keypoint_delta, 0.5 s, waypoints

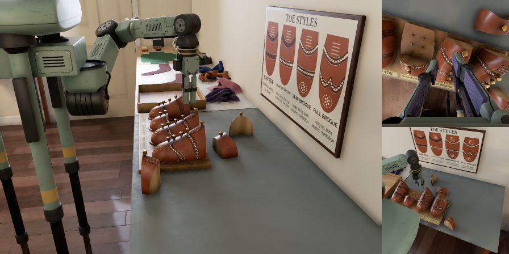R -17 344 1091, -2 100 0, 41 1 -91, 26. Base. Camera 1312, -1 39 92, 100 1 0

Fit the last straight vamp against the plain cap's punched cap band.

R596530408509499503500499499 B500500500
